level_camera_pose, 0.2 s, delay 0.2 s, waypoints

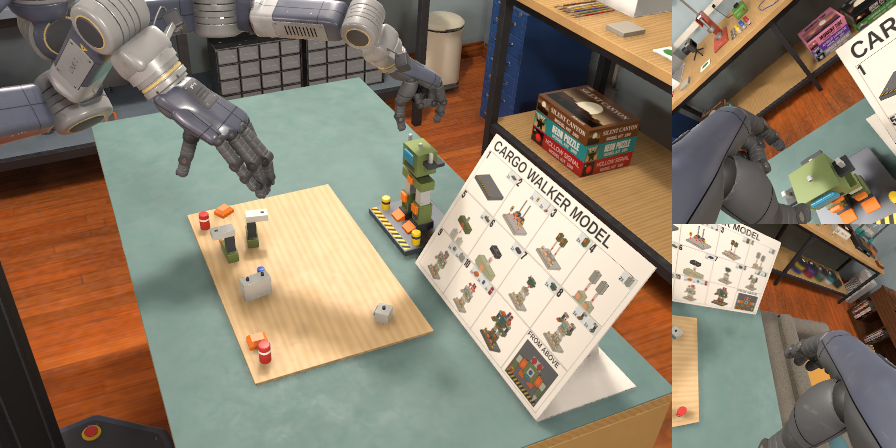R -150 503 809, 0 100 0, 97 0 -25, 96, tips 15 -12 123, 21 106 124, 4 106 125, -13 107 122, -28 104 102. L 157 659 1254, 2 100 0, -92 2 -39, 41, tips 15 -8 124, 15 -85 125, 6 -44 72, -10 -40 64, -21 -39 56. Base. Camera 914, 0 59 81, 100 1 0
R463626452500600500597500475096t500500500i500500500m500500500r500500500l500500500 L539665563502600500408502461041t500500500i500500500m500500500r500500500l500500500 B500500500

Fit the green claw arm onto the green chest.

R462626452500600500597500475096 L539664563501600500408501460042i500499500m500500501r500500503l500500503
